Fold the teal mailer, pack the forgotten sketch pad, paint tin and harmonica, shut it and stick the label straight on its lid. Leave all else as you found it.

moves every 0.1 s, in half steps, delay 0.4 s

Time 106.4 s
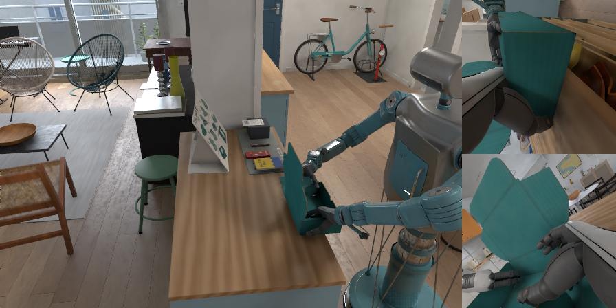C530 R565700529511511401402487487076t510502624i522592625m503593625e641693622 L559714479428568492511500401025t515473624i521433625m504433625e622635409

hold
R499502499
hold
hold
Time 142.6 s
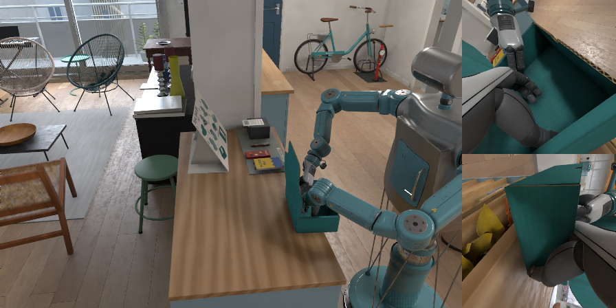C530 R554716538430571499502500400010t516538623i520564623m504562624e608651624 L563716498493600500509501400067t515496624i521411625m504416625e618670428

Lt501492501m500498501
hold
Lm501501500
Lt500494500m501502500
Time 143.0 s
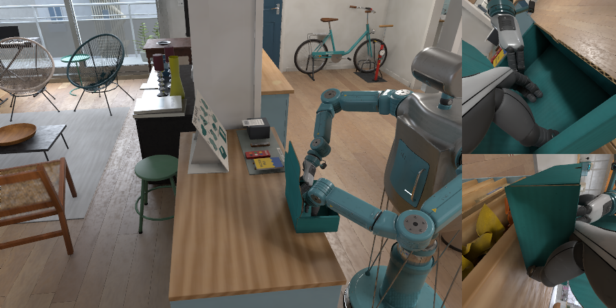C530 R554716538430571499502500400010t516538623i520564623m504562624e608651624 L563716499493600501509501400064t515492624i521416625m504411626e618670428

Lt500495500m500503499
Lt500496500i500509499
Lm500502499
Lt500498500i500508500m500501500
hold
Lt500499500
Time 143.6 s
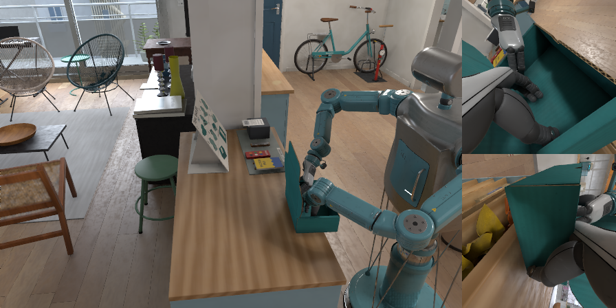C530 R554716538430571499502500400010t516538623i520564623m504562624e608651624 L563716499494600500509501400059t516489624i521417626m504413625e618670428

Li500508500
Lt499500500i500507500
hold
Lt499501501
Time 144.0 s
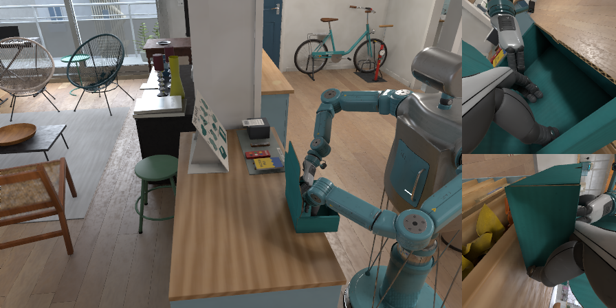C530 R554716538430571499502500400010t516538623i520564623m504562624e608651624 L563716499494600500509501400059t515489624i521417625m504414625e618670428

Li501506501
Lt499502501
Li501505500
Lt499503500
Li501504500
Lt499504499
R499530501t501515495i500497500m500499500 Li500503500
R500524500500494511500t502521491i500493498m500496499 Lt499505499
R499516499i500493498 L501520487
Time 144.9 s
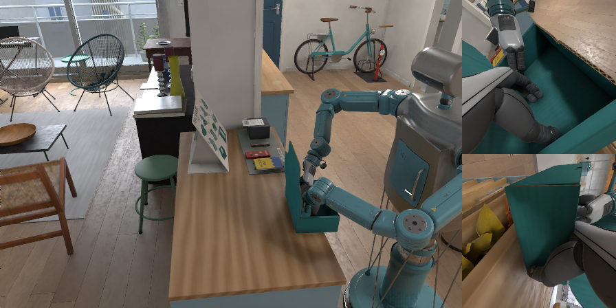C530 R554716538430571499502500400010t516538623i520564623m504562624e608651624 L563716499494600500509500400059t516489625i521417625m504414625e618670428

R499510496499494510500t503522491i500494498m500495499 L503488489t499505500i501502501
R499504496497494508500 L503454492t499502501
R497498497i500493498m500494498 L503424500t500499500i500500501
R487494504499498507500i500492498m500493498 L506418503i499497499
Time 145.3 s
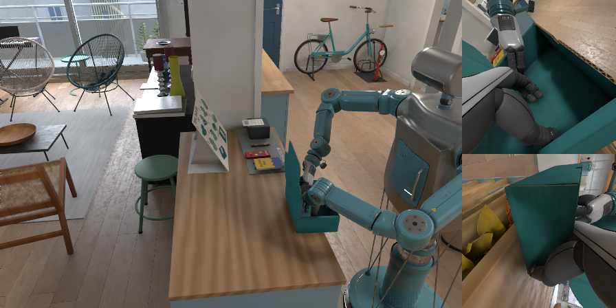C530 R554716538430572499502501400005t515540623i521560622m504560623e608650624 L563716498494600500509500400062t515492624i521415625m504414625e618670427

R467496518 L504420501t501498500i499497499
R450498530t502520491i499491497m500492497 L503432475501500504500
R446500534 L504456422507502516500e537482432
R448502533t502518492i500492497m501493497 L503474381511504523500
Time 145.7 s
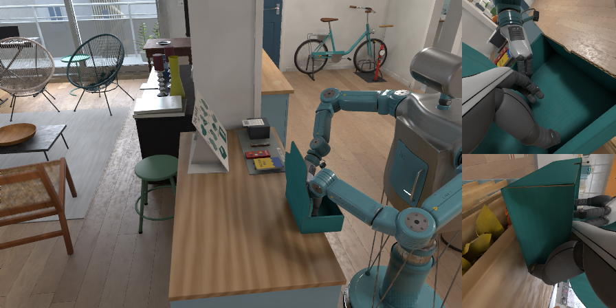C530 R554715538429571497504501400004t515542623i521561623m504562624e608650624 L564703497494600498509498400062t515493624i521417626m504414625e617664425

R448502533t501513495i500495499m501495498 L503480367513504527500
R446502534500502500500 L503482367513504527500
R448502535 L503482370511504525500
R446502534t501514495 L501482368511502525500
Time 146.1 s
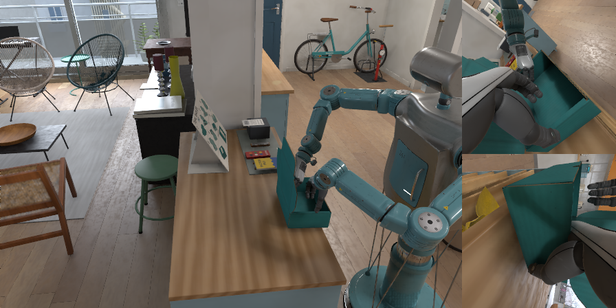C530 R543714544429570497505500400004t516542623i520561623m504561624e607645624 L565691483484599503507504400062t515492624i521415625m504414625e624660413

R446502534 L501482368511502528500
R449502534 L501486394508502523500e561486465
R449502534 L500494446503502511500
R456502527 L499500487
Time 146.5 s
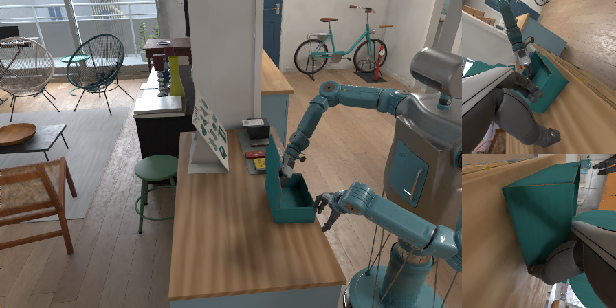C530 R532714552429570498504500400005t516541623i521561624m505561624e604640620 L565686455465593512503514401062t515492624i521415625m504414625e642659397

R477502514 L499502501500500500500
hold
R500500500
hold
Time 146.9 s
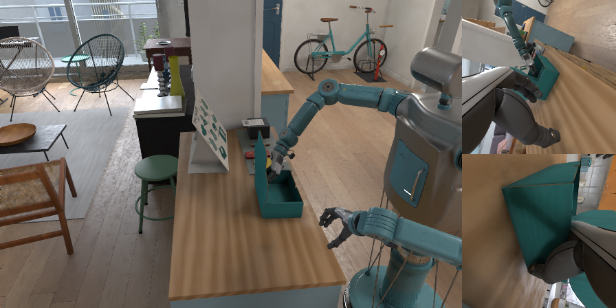C530 R521714559429570498504500400005t516541623i521561624m505561624e601636615 L564684441455588516500518402062t515492624i521415625m504414625e650658392

hold
hold
R500502500 L500502503
R501504499
hold
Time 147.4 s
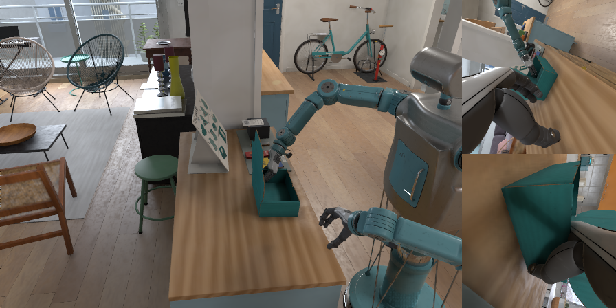C530 R521714559429570498504501400005t516541623i521561624m505561624e601636615 L564684441455588517500519402062t515492624i521415625m504414625e650658392

L500502500
Rt502517493i500493497m500493498
Rt501515494m500494498
Rt500505498i500498499m500498499
Rt500499500i500501501m500501500
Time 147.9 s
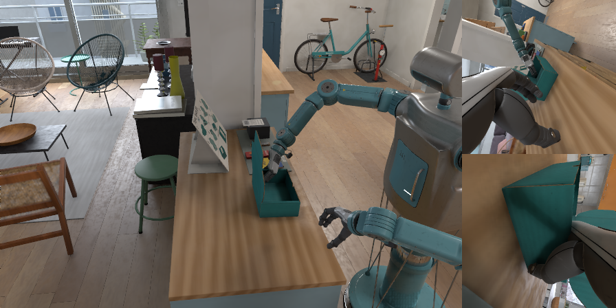C530 R521715559429570498504501400005t516541623i521561624m505561624e601637615 L564684441455588516500519402062t515492624i521415625m504414625e650658392

Rt500499500i500501501m500501500
Rt500498500i500502500m500502500
Rt500498500i500503500m500503500
Rt500494500i500506500m500505500
Rt500484500i500512501m500511500
R500500503t500479501i500517501m500515501
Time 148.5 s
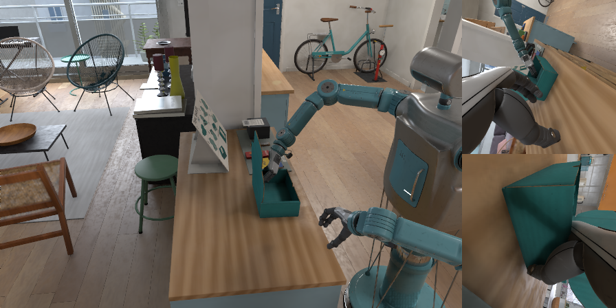C530 R521715559429570498504501400009t516539624i521562624m504563625e601637615 L564684441455588517500519402062t515492624i521415625m504414625e650658392

Rt500478501i500520501m500518501
Rt500480500i500519500m500518500
Rt500481500i500518500m500518500
Rt500481500i500517499m500518500
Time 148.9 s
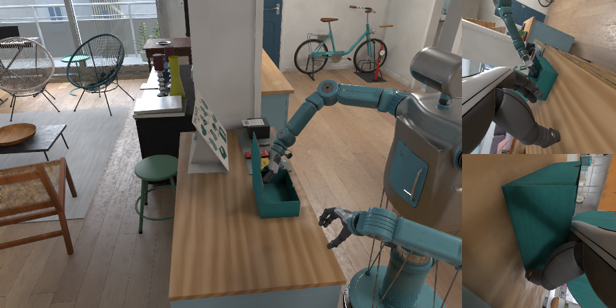C530 R521715559429570498504500400035t516525624i521575625m504574625e601637615 L564684441455588517500519402062t515492624i521415625m504414625e650658392

Rt500482498m500514500
hold
hold
hold
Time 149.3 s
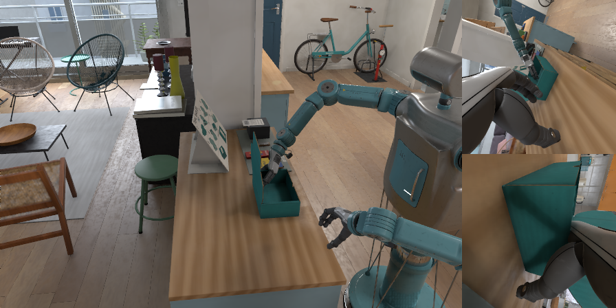C530 R521715559429570498504500400086t515499625i521601625m504598626e601637615 L564684441455588516500519402062t515492624i521415625m504414625e650658392

hold
hold
hold
hold
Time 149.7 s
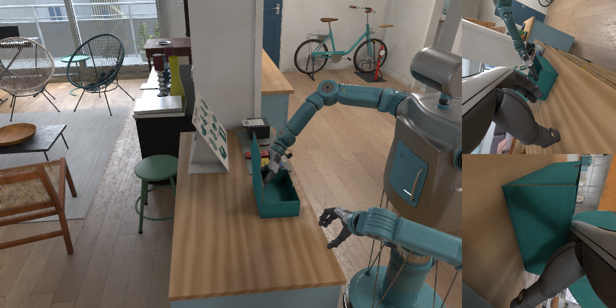C530 R521715559429570498504500400096t515488623i521606624m504606625e601637615 L564684441455588516500519402062t515492624i521415625m504414625e650658392

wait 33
R501498499
R511476494499496490500
R521448493500492477500e490416470
R523432492501492467500e494410466
R520434494504496462500e499432470
R517438497506500458500e499450473
R520440500506500458500e500460475
R545452514503500466500e516468513
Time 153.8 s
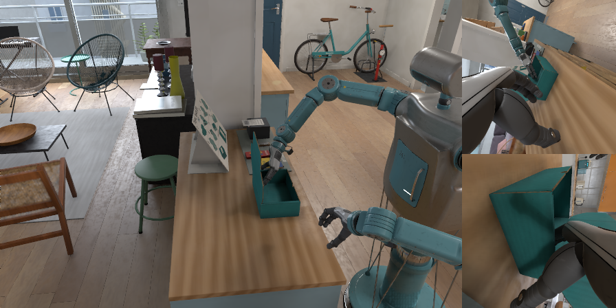C530 R524707558436577495508500400096t515488623i521606624m504606625e600624611 L564684441455588516500519402062t515492624i521415625m504414625e650658392

R574466531503498477500e537470554
R589476541501496482500e548476571
R590476540501496484500e554484574
R592474538501496484500e558494575
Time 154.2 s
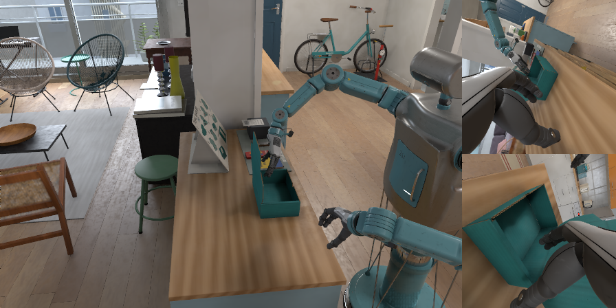C530 R530695558461592497509501400096t515488623i521606624m504606625e601615609 L564684441455588517500519402062t515492624i521415625m504414625e650657392

R588476537501496484500e558502569
R558484524500496489500e537506542
hold
R501500499
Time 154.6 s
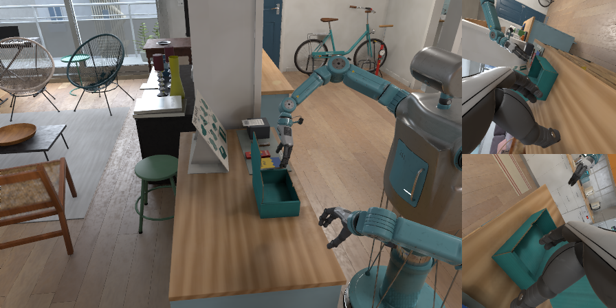C530 R549689566473596498511501401096t515488623i521606624m504606625e613611625 L564684441455588517500519402062t515492624i521415625m504414625e650658392

hold
hold
L500500500
R500500500
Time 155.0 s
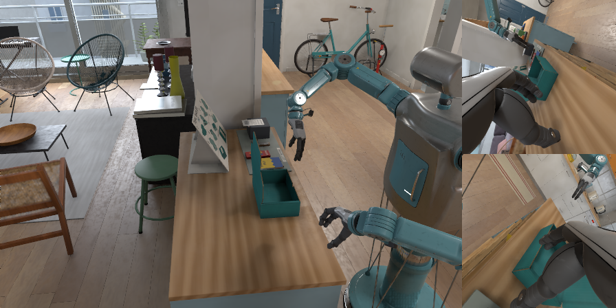C530 R559687570479598498513500401096t515488623i521606624m504606625e618612630 L564684441455588517500519402062t515492624i521415625m504414625e650658392

hold
hold
hold
hold
B505494500
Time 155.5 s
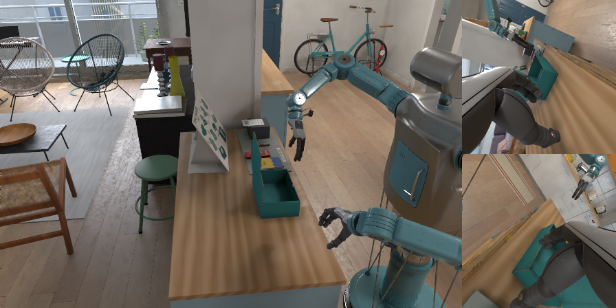C530 R559687570480598498513500401096t515488623i521606624m504606625e618612630 L564684441455588516500519402062t515492624i521415625m504414625e650658392

B513482501
R496502504 B521469501
B527460501
B530457501
B528460501
B522468501
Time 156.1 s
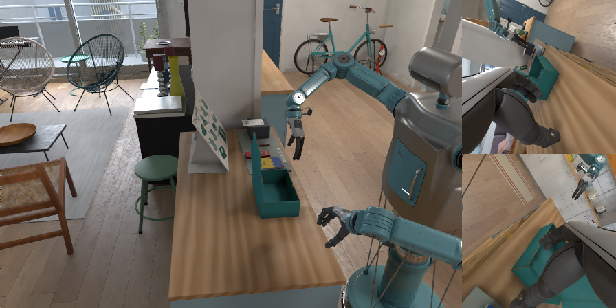C530 R555686574479598498513501401096t515488623i521606624m504606625e612611637 L561684445455588517500519402062t515492624i521415625m504414625e645658399

B514480501
hold
hold
hold
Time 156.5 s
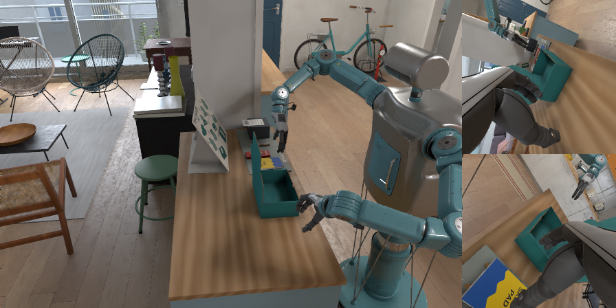C530 R540687592480598497514500401096t515488623i521606624m504606625e597612653 L546685462455588516501518402062t515492624i521415625m504414625e631658415

hold
hold
hold
hold
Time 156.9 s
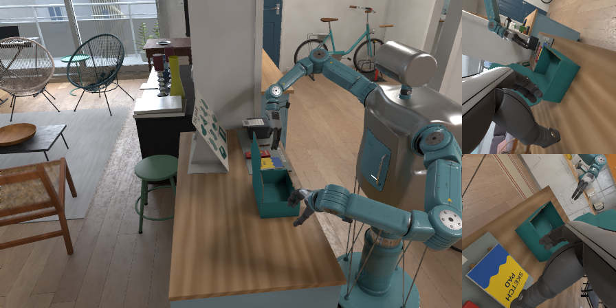C530 R538686594480598497514500401096t515488623i521606624m504606625e596612654 L544684464455588516501519402062t515492624i521415625m504414625e630658416

hold
hold
hold
hold
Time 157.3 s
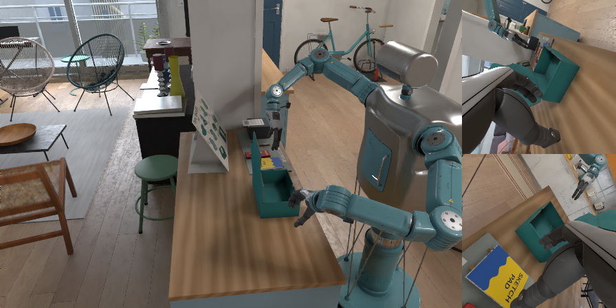C530 R538686594480598497514500401096t515488623i521606624m504606625e596612654 L544684465455588516501519402062t515492624i521415625m504414625e630658416

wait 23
L497500506500500497500
L490506535493498482500
L480512568486498466500
L475514585483496458500
L475514585483496458500
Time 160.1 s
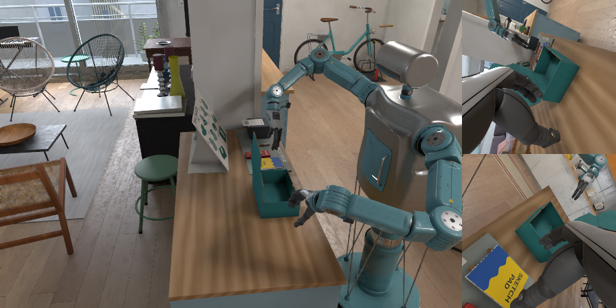C530 R538686594480598497514500401096t515488623i521606624m504606625e596612654 L544684465455588516501519402062t515492624i521415625m504414625e629658417

L480518576486498466500
L484526566489498475500
L490538555494498486500
L494544542
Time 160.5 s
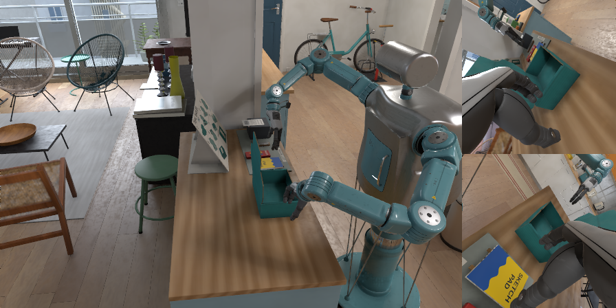C530 R538686594480598498514500401096t515488623i521606624m504606625e596611654 L540687479479597506506508401062t515492624i521415625m504414625e610657428

L500538523500500500500
L500528508500500500500
L500520500
L499518499e503500497
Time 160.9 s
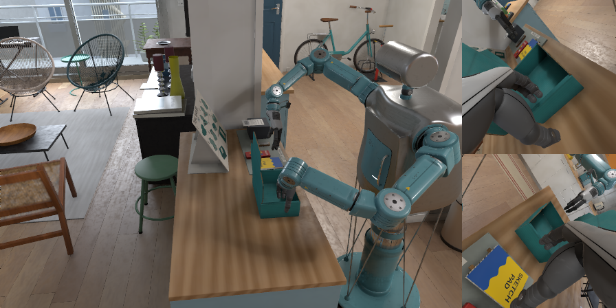C530 R538686594480598497514500401096t515488623i521606624m504606625e596611654 L538694492495600499508500400062t515492624i521415625m504414625e602659438

L500520497
L501524496
L501528496
L500532494m499498502
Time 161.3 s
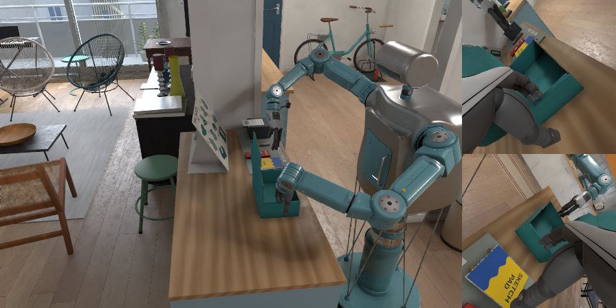C530 R538686594480598497514500401096t515488623i521606624m504606625e596611654 L538699495494600500508500400062t515492624i521415625m504415625e602661439

L500532494m499498503
hold
Li501499501m499497504
hold
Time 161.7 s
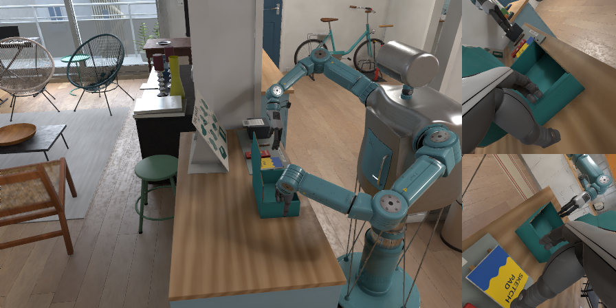C530 R538686594480598497514500401096t515488623i521606624m504606625e596612654 L538700495493600502508503400061t515492624i521415625m505416623e602661439

Lm499496504
Lm499496504
Lm499495504
L501528493m499495504
L501518493
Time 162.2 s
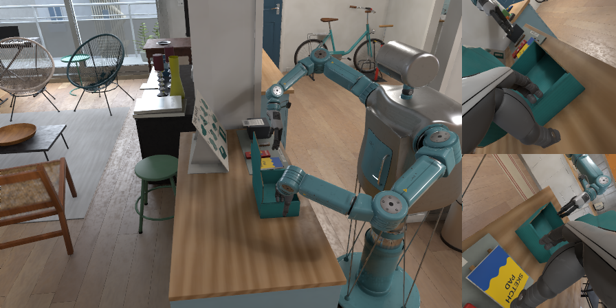C530 R538686594480598497514500401096t515488623i521606624m504606625e596612654 L538700495493600503508504400061t515492624i521415626m504416624e602661438

L500502494i500499499m499495504
L500484489m499495503
L500468486
L501470490i500501500m500501499
Lm501503497
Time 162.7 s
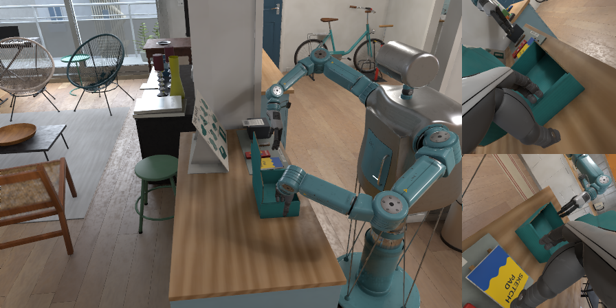C530 R538686594480598497514500401096t515488623i521606624m504606625e596612654 L538699494494600502508502400063t515492624i522414626m504414627e602661438

Lm501503497
hold
hold
hold
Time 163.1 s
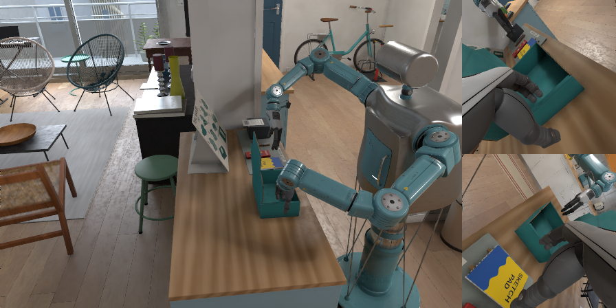C530 R538686594480598497514500401096t515488623i521606624m504606625e596611654 L538695492495600500508500400063t515492624i521415625m504413627e602658437

L500498500
hold
hold
hold
hold
